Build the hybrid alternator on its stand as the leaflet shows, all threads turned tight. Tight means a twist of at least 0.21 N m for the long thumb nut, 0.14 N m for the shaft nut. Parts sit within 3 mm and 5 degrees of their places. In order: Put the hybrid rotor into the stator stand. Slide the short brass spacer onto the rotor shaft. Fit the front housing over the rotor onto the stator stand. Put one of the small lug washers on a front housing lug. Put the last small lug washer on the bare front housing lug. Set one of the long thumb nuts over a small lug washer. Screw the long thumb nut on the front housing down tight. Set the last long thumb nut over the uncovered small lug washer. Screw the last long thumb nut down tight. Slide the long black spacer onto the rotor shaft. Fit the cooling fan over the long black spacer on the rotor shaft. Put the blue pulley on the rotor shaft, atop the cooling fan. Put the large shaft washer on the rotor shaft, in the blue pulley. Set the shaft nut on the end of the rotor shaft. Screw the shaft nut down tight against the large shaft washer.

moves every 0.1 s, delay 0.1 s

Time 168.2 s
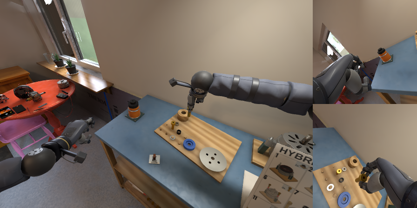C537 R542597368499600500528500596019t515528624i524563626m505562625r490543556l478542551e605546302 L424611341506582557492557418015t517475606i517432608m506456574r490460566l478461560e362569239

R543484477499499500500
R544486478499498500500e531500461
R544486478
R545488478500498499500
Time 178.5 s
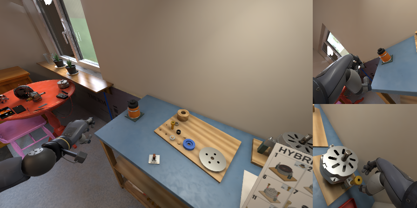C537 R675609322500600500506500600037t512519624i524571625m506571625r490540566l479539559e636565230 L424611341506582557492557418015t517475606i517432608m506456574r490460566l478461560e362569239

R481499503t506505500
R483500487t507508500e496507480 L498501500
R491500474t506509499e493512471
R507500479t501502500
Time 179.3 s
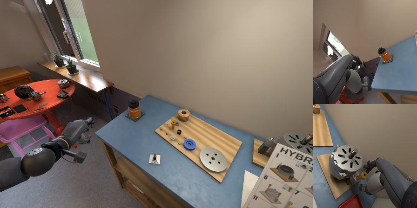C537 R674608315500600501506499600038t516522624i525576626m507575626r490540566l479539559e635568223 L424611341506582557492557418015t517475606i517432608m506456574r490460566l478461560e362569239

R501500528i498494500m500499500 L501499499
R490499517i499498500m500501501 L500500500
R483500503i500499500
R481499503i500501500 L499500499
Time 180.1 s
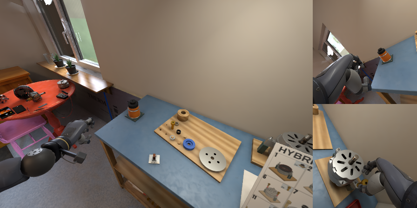C537 R668609320500600500506500600036t515521624i523572625m506572626r490540566l479539559e635567225 L424611340506582557492557418015t517475606i517432608m506456574r490460566l478461560e362569238

R520500490t499499500 L502498499
R526501494
R524502501m499492498 L501500501
R514502517i499494499m499494498 L501500500
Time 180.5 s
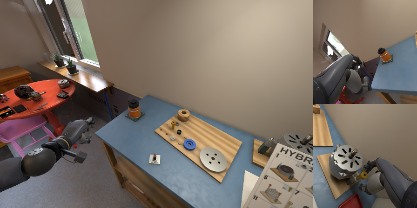C537 R674608315500600501506499600039t516522624i525577626m507575626r490540566l479539559e635568222 L425611341506582557492557418015t517475606i517432608m506456574r490460566l478461560e362569239

R501500528i499494499m500499499
R489499518i500499500m500501500 L499500500
R483500503
R481499503
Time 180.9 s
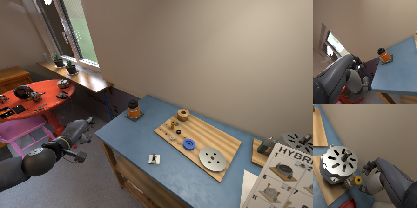C537 R675609322500600500507500600037t512519624i524571625m506571625r490540566l479539559e636565230 L424611341506582557492557418015t517475606i517432608m506456574r490460566l478461560e362569239

R481499503t507505500 L498500498
R483500488t508508499e496509481
R491500474t506509499
R507500479t501502500
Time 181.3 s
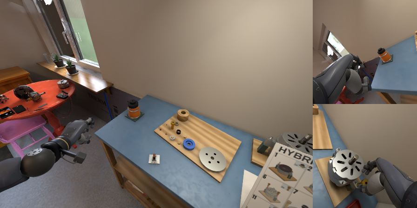C537 R668609320500600500506500600036t515521624i524572625m506572625r490540566l479539559e635567225 L424611340506582557492557418015t517475606i517432608m506456574r490460566l478461560e362569238

R520500490t498499500 L502499499
R526501494 L502499501
R524502501t498499500m499492499
R514502517m500495499 L501499500
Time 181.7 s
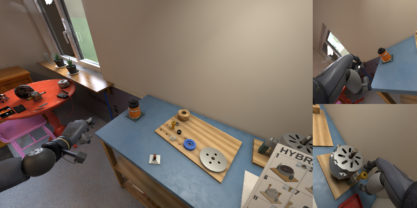C537 R674608315500600501506499600039t516522624i525577626m506575626r490540566l479539559e635568223 L425611341506582557492557418015t517475606i517432608m506456574r490460566l478461560e362569239

R501500528i499494499m500499500
R489499518i500498500m500501500 L499500500
R483500503i500499500
R481499503t504502500i500501500 L499500499
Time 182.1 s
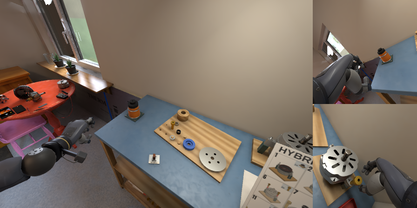C537 R675609322500600500507500600037t511520624i524571625m506571625r490540566l479539559e636565230 L424611341506582557492557418015t517475606i517432608m506456574r490460566l478461560e362569239

R481500503t508504500 L498500498
R483500487t509508500e496509481
R491500474t507509500
R507500479t501503500
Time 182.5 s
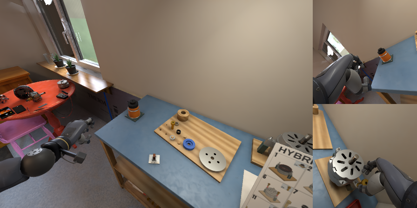C537 R668609320500600500506500600037t516520624i524572625m506572625r490540566l479539559e635567225 L424611340506582557492557418015t517475606i517432608m506456574r490460566l478461560e362569238

R520500491t498499500
R527501495 L502500500
R524501495m499492498
R514501494i499495500m500496499 L502499500
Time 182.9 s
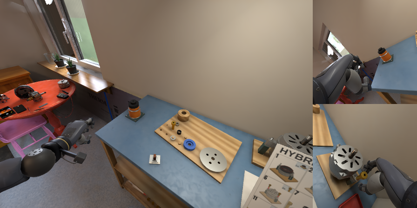C537 R674609315500600501506499600038t516522624i525576626m506574626r490540566l479539559e635568223 L424612341506582557492557418015t517475606i517432608m506456574r490460566l478461560e362569239

R506501495i498492499m500499500
R501500497i499491499
Ri499490499m500501500
R499500503i499490499m500501500 L499500500
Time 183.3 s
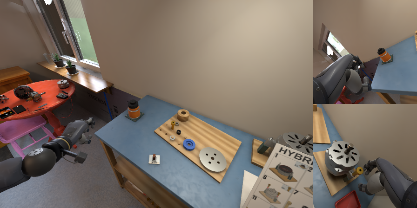C537 R677609314500600501507499600037t515522624i524577626m506571625r490540566l479539559e635568224 L425611341506582557492557418015t517475606i517432608m506456574r490460566l478461560e362569239

R498500517i499490499
R496500529i500491498
R490500521i501498499 L499500500
R484500504i501504500
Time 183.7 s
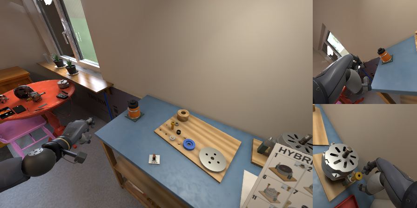C537 R676609321500600501507499600033t515522624i523567625m506572625r490540566l479539559e636566230 L424611341506582557492557418015t517475606i517432608m506456574r490460566l478461560e362569239

R482499501i501506501e499506493
R482499504t506504500
R483499491t507507500i500502501 L498501500
R488500474
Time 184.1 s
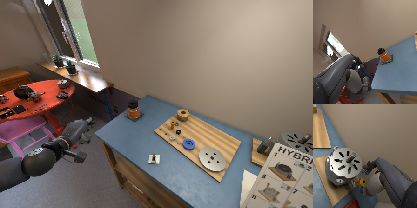C537 R670609323500600500506500600041t512516625i524571625m506572625r490540566l479539559e635567228 L424611341506582557492557418015t517475606i517432608m506456574r490460566l478461560e362569240

R504500476t501503500 L500500500
R519499489t499500500 L502498499
R526501495t498499500m499494499
R525502498m499490498
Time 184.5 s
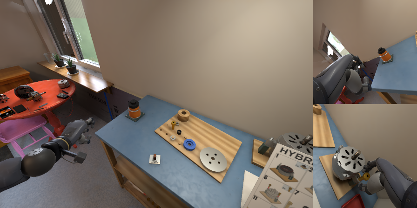C537 R671609315500600501506499600038t516523624i524572626m507580627r490540566l479539559e635569221 L425611341506582557492557418015t517475606i517432608m506456574r490460566l478461560e362569239

R517502512m499492498
R505501527t500499500i498493499m500499500 L501499498
R491499521 L500500499
R484500505i500499500
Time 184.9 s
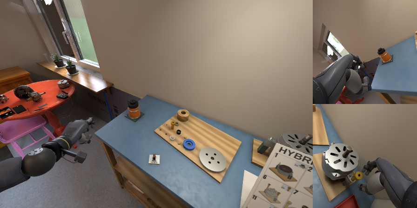C537 R676609321499600501506499600034t515522624i524572626m506570625r490540566l479539559e636566230 L424611341506582557492557418015t517475606i517432608m506456574r490460566l478461560e362569239

R481499502i500501500m500501500
R481499505t506503500e499504496 L498500499
R483499491t507506500e497508485 L498500500
R489499475t506508499e493511471
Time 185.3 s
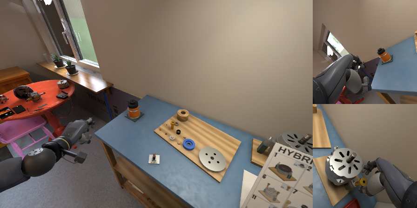C537 R670610323500600500506500600041t512516625i523572625m506571625r490540566l479539559e636566228 L424611341506582557492557418015t517475606i517432608m506456574r490460566l478461560e362569239

R504500477t501503500
R518500489t499500500
R526501494 L502500500
R526502497m499491498
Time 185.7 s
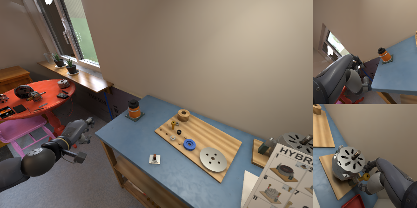C537 R671609315500600501506499600038t517523624i523572625m507579627r490540566l479539559e635569221 L424611341506582557492557418015t517475606i517432608m506456574r490460566l478461560e362569239

R516502513t499499500i499495499m500492498
R504501528i499492499m500498500
R491499521i500497500m500501501
R484499505
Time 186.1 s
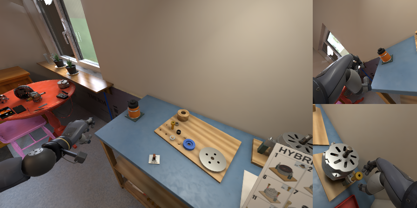C537 R676610321499600501506499600034t515522624i524572625m506570624r490540566l479539559e636566230 L424611341506582557492557418015t517475606i517432608m506456574r490460566l478461560e362569239

R482499502i500501500
R481499504t506503500m500501500 L498499498
R483499491t507506500e497508485
R489499475t506508500
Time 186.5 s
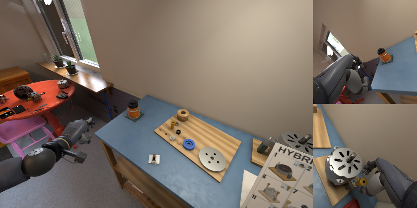C537 R670610323500600500506500600041t512516625i524571625m506571626r490540566l479539559e636566228 L424611341506582557492557418015t517475606i517432608m506456574r490460566l478461560e362569239

R504500477t501503500
R518500489t499500500 L501499499
R526501494m499495499
R525502498m499491498 L502500501
